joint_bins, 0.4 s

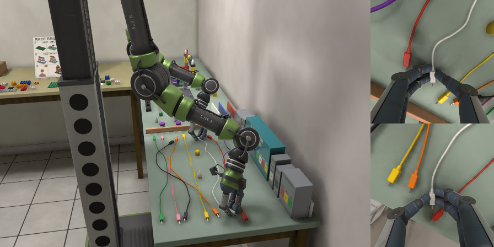R joints 27 2 66 -37 -86 -59, 343 -426 796, 0 0 -100, 75 66 0, 6, tips 0 -12 145, 12 12 146, -12 11 146. L joints -19 0 68 30 -95 46, 343 70 796, 0 0 -100, -85 -53 0, 5, tips 0 13 145, 12 -9 146, -12 -10 146. Torso joints 816. Base. Camera 70 -1212 1508, 15 89 -44, 98 -17 -2

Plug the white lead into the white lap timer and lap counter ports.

128 125 137 128 123 125 0 128 127 129 128 128 128 128 128 128 127 125 136 128 123 131 0 128 128 128 128 128 127 128 128 128 128 128 128 128
